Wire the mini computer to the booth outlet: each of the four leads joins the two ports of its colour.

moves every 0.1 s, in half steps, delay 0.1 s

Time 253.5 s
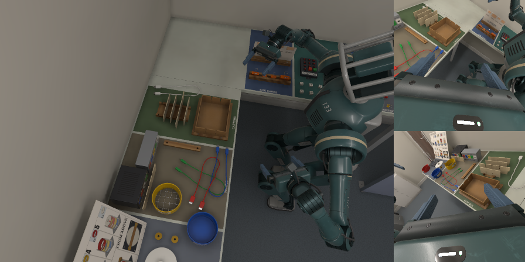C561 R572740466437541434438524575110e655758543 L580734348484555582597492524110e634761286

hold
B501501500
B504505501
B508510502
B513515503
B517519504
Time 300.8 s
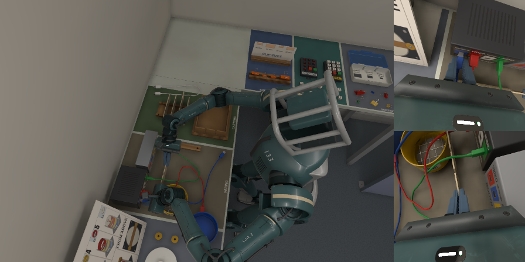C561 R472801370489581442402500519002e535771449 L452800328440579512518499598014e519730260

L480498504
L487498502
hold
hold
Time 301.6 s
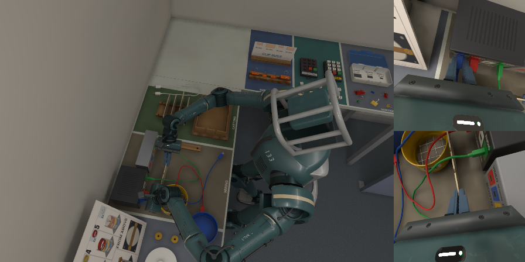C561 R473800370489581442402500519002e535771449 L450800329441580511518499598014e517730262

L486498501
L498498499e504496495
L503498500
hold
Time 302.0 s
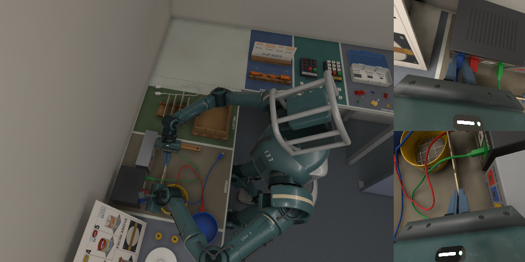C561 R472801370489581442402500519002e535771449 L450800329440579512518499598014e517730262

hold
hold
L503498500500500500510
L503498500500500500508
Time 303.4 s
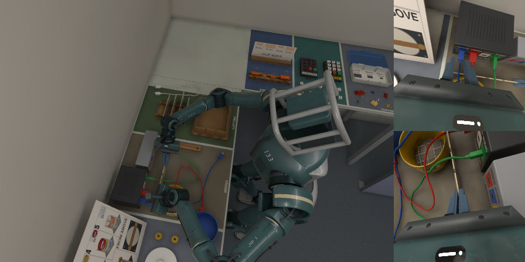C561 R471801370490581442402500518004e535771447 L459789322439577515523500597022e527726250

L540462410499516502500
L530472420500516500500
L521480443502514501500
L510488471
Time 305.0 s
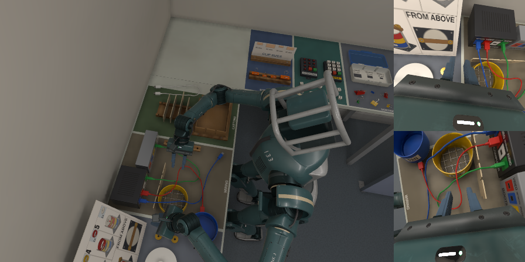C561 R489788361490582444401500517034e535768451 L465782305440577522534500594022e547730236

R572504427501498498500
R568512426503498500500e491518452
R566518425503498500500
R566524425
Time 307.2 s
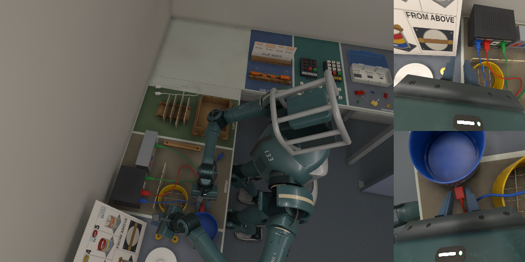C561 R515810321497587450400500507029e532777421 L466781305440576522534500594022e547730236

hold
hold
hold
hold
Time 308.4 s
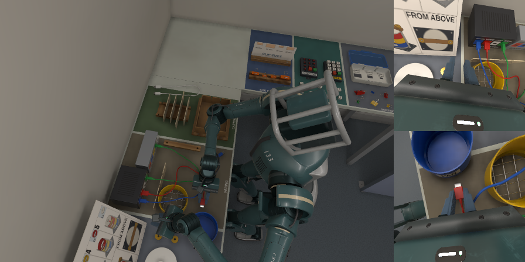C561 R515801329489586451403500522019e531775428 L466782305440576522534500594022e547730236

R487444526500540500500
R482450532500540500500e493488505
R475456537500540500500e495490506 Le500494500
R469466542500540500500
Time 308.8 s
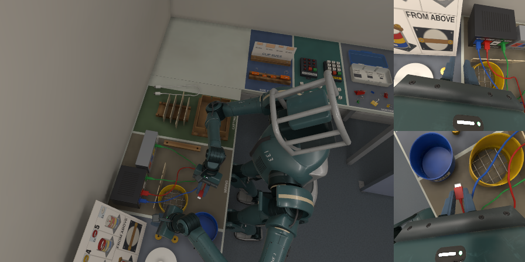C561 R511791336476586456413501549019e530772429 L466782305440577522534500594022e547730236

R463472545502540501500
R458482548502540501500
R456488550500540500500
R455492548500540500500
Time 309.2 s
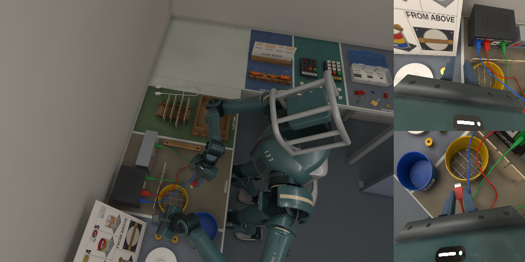C561 R503786346464586465431501572019e530770433 L466782305440577522534500594022e547729236

R453494547500540500500
R450498544500540500500
R449500543502540501500
R447504539503540500500
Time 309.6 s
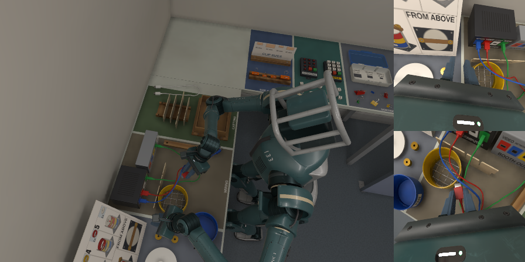C561 R494785354457587475451501587019e530770435 L466782305440577522534500594022e547729236

R447506536500540500500e492476506
R445510532500540500500e492476503
R444514530502540501500e490474499
R446520525500540500500e488476492
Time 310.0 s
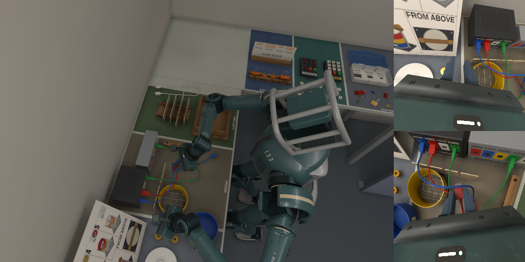C561 R483787361452587489478500598019e529766436 L466782305440577522534500594022e547729236

R446524522500540500500e491484486
R449526519500540500500e492490479
R451526516502538501500e490482478
R463522512502528501500e492482482
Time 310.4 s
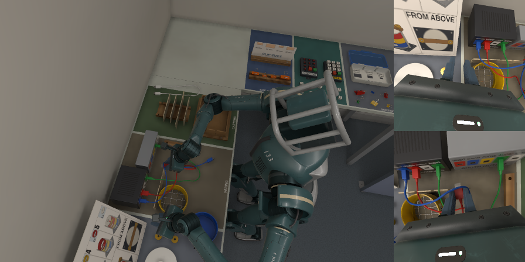C561 R471793366451587505510500599019e526761431 L466782305440577522534500594022e547729236

R474516509500516500500
R486510504499508502500
hold
hold
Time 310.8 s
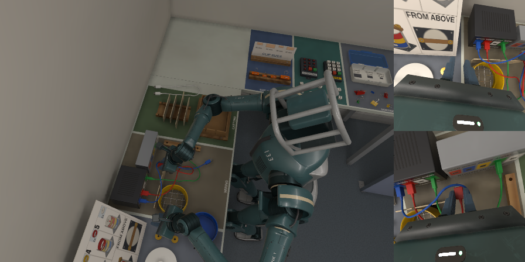C561 R467795367451587509518500598019e525760430 L466782305440577522534500594022e547729236

hold
hold
hold
hold
R513488498
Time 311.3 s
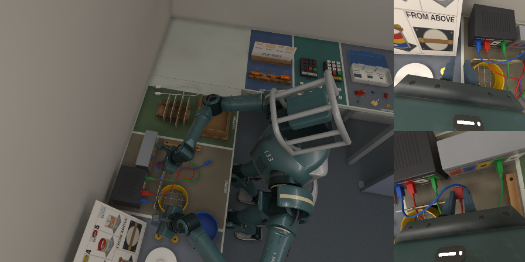C561 R467795367451587509518500598019e525760430 L466782305440577522534500594022e547729236

R525476493501500498500
R542472489501496498500e494474510
R554476487500492497500e494472513
R563482486498490485500
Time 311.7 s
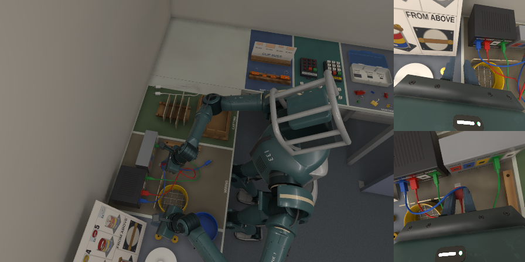C561 R472791366451587509517500599019e525758430 L466782305440577522534500594022e547729236

R566488483497490470500e496484499
R567492482496490465500e492474493
R564494482498490463500e493470496
R560496483496490462500e494474495
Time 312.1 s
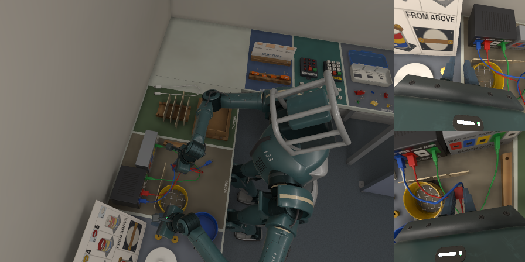C561 R487788362468595503509500600019e523752431 L465782305440577522534500594022e547729236

R556500485498492463500e494474492
R546500487498492463500e495476493
R533500489499492465500e495480485
R517500493499494477500e496486489
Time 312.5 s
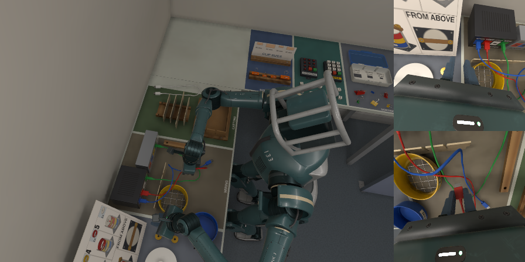C561 R497788359494600500503500600019e522747429 L466782305440576522534500594022e547729236

hold
hold
R499500502500500500500
hold
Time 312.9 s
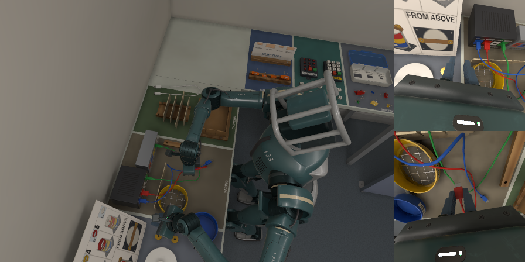C561 R499788359500600500501500600019e522747429 L466782305440577522534500594022e547729236

R500500500
hold
hold
hold
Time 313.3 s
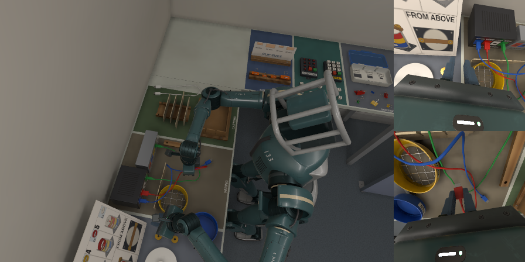C561 R499788359501600500501500600019e522747429 L466782305440577522534500594022e547729236

R490500518501502508500
R477502538503506518500
R460504561503510527500
R448506568502510531500
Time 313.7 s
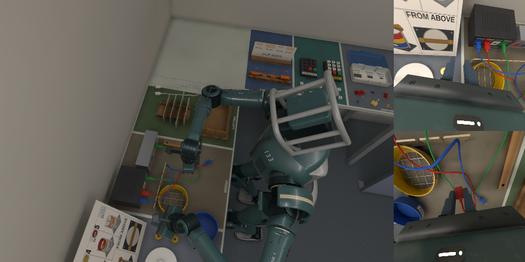C561 R496789364492600501503499600019e523746435 L466782305440577522534500594022e547729236

R430508564503510532500
R418508551503510532500
R409510534503510532500
R409510518503510532500
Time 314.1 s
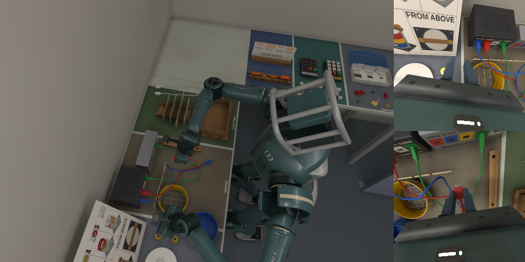C561 R481790376470595505511499599019e525746443 L466782305440577522534500594022e547729236

R426516488503510530500
R450520456503508527500
R477520448501504517500
R494514455
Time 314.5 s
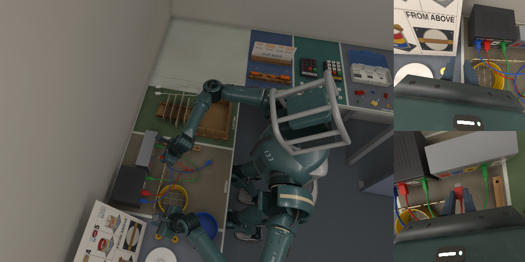C561 R468793374454588509517499598019e524747437 L466782305440577522534500594022e547729236

R501508474
hold
hold
hold
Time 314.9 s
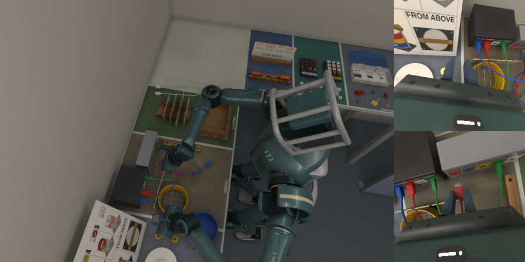C561 R467795368451587509518500598019e523748432 L466782305440577522534500594022e547729236

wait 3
R476500503
R457502507
R462508507
R482514503
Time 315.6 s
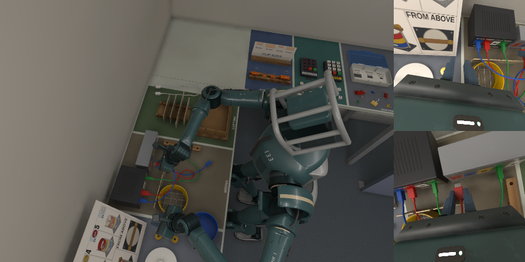C561 R461796368452587509518500598019e522748430 L465782305440577522534500594022e547729236

R496522502
R500524500
R500518500
hold
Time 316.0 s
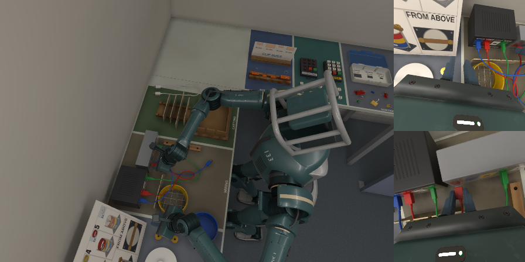C561 R460800369451587509518500598019e523750430 L466782305440577522534500594022e547729236

R494502500
R489500504
R480500504
R475500504
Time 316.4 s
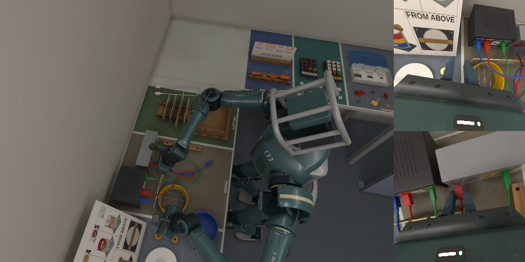C561 R459800369452587509518500598019e523750429 L466782305440576522534500594022e547729236

R478500507500500503500
hold
hold
R481500507
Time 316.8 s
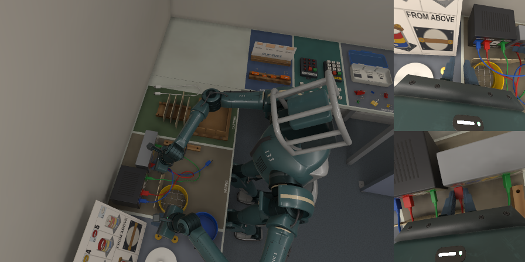C561 R458800369453588508517500599019e523750429 L466781305439576522534500594022e547729236

R474500509
R468500509
R471500509
R474500509
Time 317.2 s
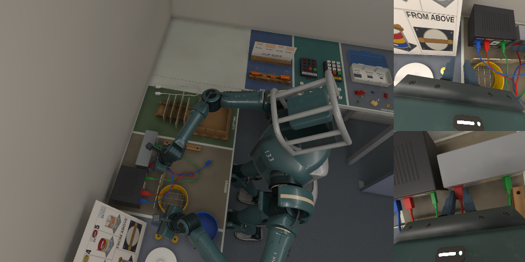C561 R457800369453588508517500599019e522750428 L466781305439576522534500594022e547729236

R488500505
R502500504
R503500503
R503500503
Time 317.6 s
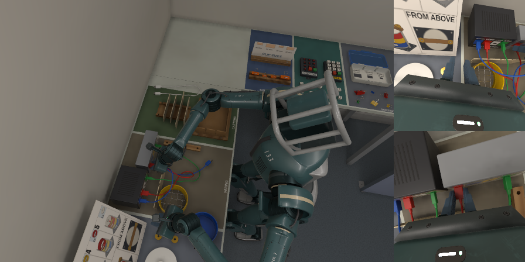C561 R457800369451587508517500599019e522750429 L465782305440577522534500594022e547729236

hold
hold
hold
R503500503501502498510
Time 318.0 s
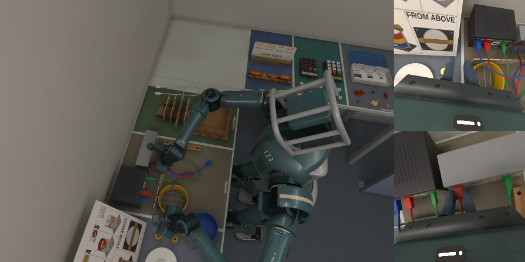C561 R457800369451587508517500599019e523750429 L465782305440577522534500594022e547729236

R503500503501502498508
hold
hold
R500498500
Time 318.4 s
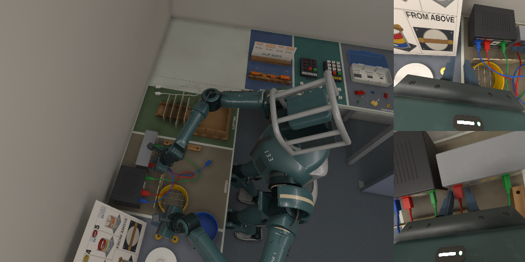C561 R458800369451587509518500598027e523750429 L466782305440577522534500594022e547729236

hold
hold
hold
R504478498 L512498511496516499507
R509454502 L526498522494532498500
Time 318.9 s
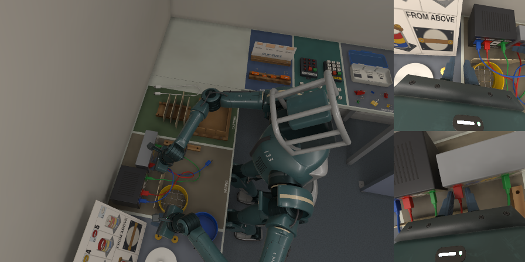C561 R458800369451587509518500598027e523750429 L466782305440577522534500594022e547729236

R515436529 L540494533496538499500
R521438558500500500504 L548494539496538499500
R520456587500498503500 L552494543493540499500
R516474600500496506500 L554494545494540498500
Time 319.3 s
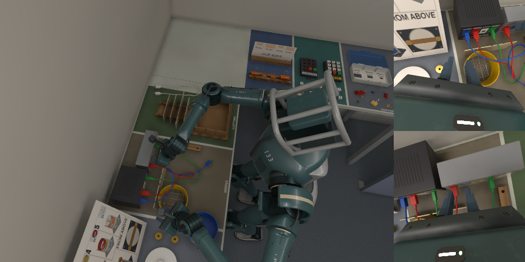C561 R461787377451587509518500598027e524744441 L474781312448578535559503581029e549730235

R513490610500496506500 L554496545494538498500
R510494610 L553496546496538499500
R507496610502498504500 L550496546496538499500
R507496610500496506500 L548498548494538498500
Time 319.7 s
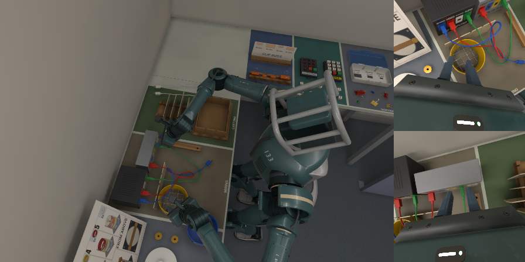C561 R464785399448585508515500599031e534744461 L485780322460580544579505561029e549729235

R508496609500496506500 L547500549494538498500
R508496609500496506500 L546502554494540498500e469476520
R508496609e568494568 L543504554494540498500
R507498610502498504500e569494561 L537504554494538498500
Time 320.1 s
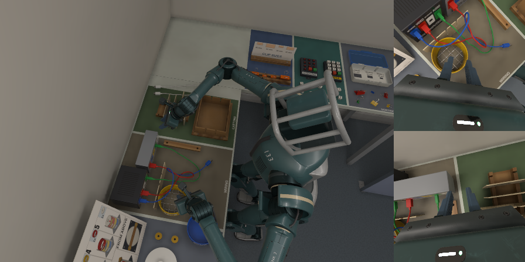C561 R465784419444582507513501599031e544744473 L494780331473582550591506540029e545727238

R506498612500496506500e571496555 L536506556496538499500
R504502610500496506500e570496548 L533508556496538499500
R504502610500496506500 L532508557494538498500
R503504609500498506500 L531508559494538498500
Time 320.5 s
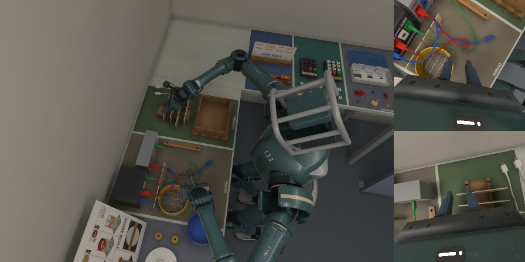C561 R467784445440580505510501600031e562743487 L503781343490585552599506510029e533721247

R501506610500498506500 L529512558495538496500
R500506609500496506500 L528514556496538499500
R498514608502496504500 L528518556496538499500
R497520606500496506500 L529520555494538498500
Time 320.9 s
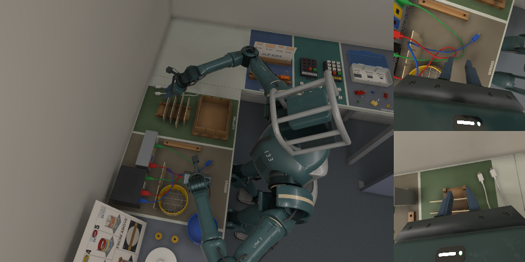C561 R467785467437578504507501600031e573743492 L509783355505587549598505482029e522720259

R494536601500498506500 L526524552494538498500
R493546593502498507500 L524528551496538499500
R493548571503496505500 L523532550496538499500
R495538549502496504500 L521532545496538499500
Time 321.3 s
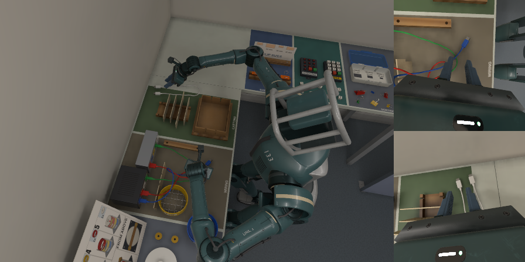C561 R466792485434575503506501600031e577745493 L514788365517588543591502459029e514721269

R496522523500498503500 L519528536494538498500
L514520523496536499500
L508512512497524500500e489504528
hold
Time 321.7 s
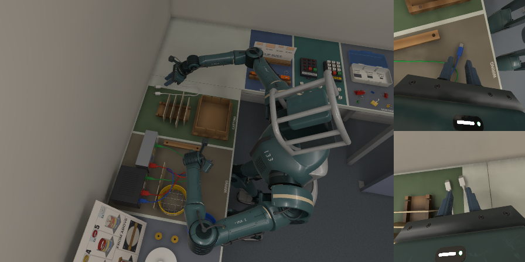C561 R465797492432574503504500600031e577747493 L518794372529590534576499435029e508726281

R500500500
hold
hold
L508524507500498500500
L514550515500496500500
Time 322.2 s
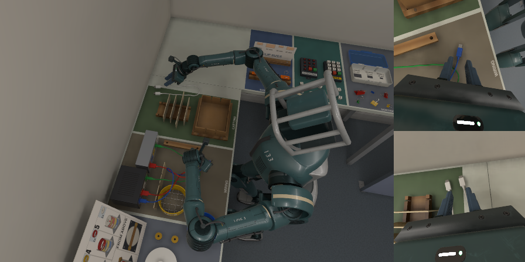C561 R465797492433574503504500600031e577747493 L518794373530590532574499432029e508725283

L520566520
L517566520500496500500
L515552516
L511534512
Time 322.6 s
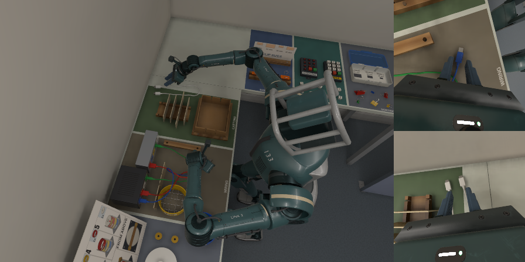C561 R465797492433574503504500600031e577747493 L522807377529590533575499434029e505732289

L505516507
hold
L500500500
L501500498500500500471
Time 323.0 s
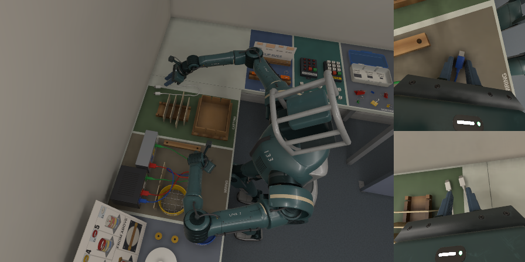C561 R465797492433574503504500600031e577747493 L523810378529590533576499435029e505734290

hold
L500500500
hold
hold
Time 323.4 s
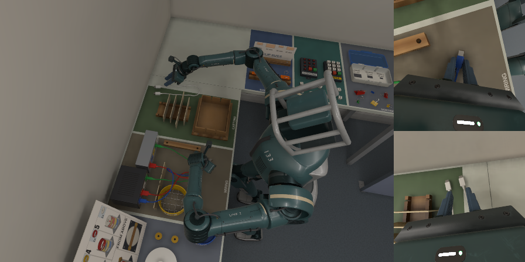C561 R465797492433574503504500600031e577747493 L523811378529590533576499435017e505733290

hold
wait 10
L500500500500500500510
L500500500500500500507
hold
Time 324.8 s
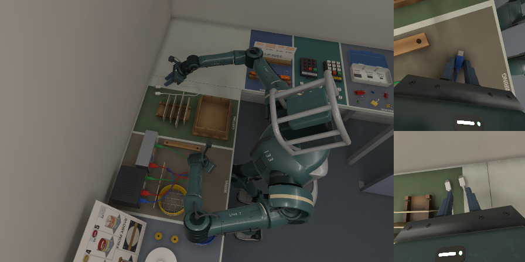C561 R465797492433574503504500600031e577747493 L523811378529590533576499435026e505733290

hold
hold
hold
hold
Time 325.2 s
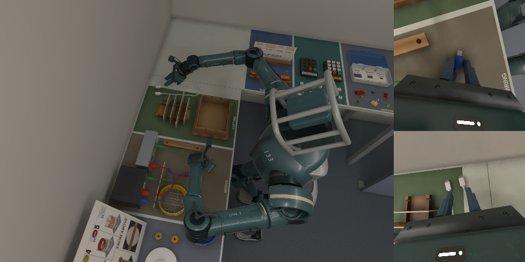C561 R465797492433574503504500600031e577747493 L523811378529590533576499435024e505733290

hold
L501500498
L504500495500500500476
hold
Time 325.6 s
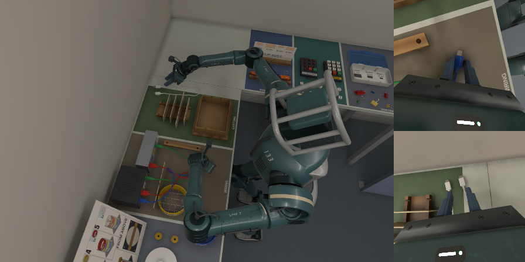C561 R465797492433574503504500600031e577747493 L523810378529590533576499435022e505733290

hold
hold
hold
hold
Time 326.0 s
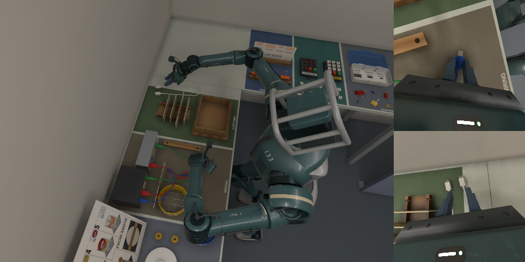C561 R465797492433574503504500600031e577747493 L523810377529590533576499435018e505733290

L502492504500498500500
L502484507499492502500e500478503
L499472513498480506500e501460511
L497468516496470510500e502448515
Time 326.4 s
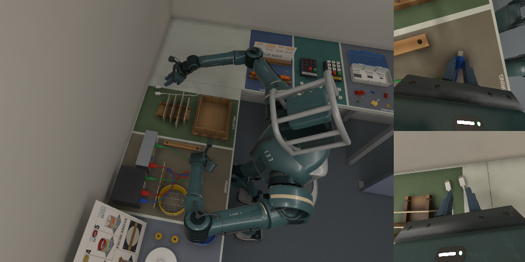C561 R465797492433574503504500600031e577747493 L523808379526591534580500440018e505729291

L493466517497464513500e506440521
L488468519497462513500
L481470521494462513500
L476472521494462513500
